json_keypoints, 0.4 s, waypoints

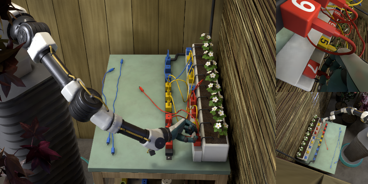R 318 -742 112, 45 -87 -22, 89 45 3, 0, tips 14 36 106, 18 57 110, 7 45 63, -10 43 56, -21 42 51. Base. Camera -593 -1267 1242, 55 52 -65, 66 -75 -4
{"arm": {"points": [263.8, -637.8, 137.8, 308.8, -746.4, 111.5, 326.6, -737.3, 112.0], "thumb": [13.7, 36.0, 106.1], "index": [18.1, 57.1, 109.9], "middle": [6.9, 44.9, 62.8], "ring": [-10.0, 43.3, 56.0], "little": [-21.5, 41.8, 50.9]}, "base": [0.0, 0.0, 0.000]}

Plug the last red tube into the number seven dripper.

{"arm": {"points": [263.6, -637.4, 135.3, 306.7, -746.7, 108.4, 326.1, -736.9, 108.7], "thumb": [14.3, 33.9, 106.2], "index": [18.1, 59.1, 110.0], "ring": [-10.2, 43.5, 55.5], "little": [-21.0, 41.9, 51.0]}, "base": [0.0, -0.2, 0.001]}
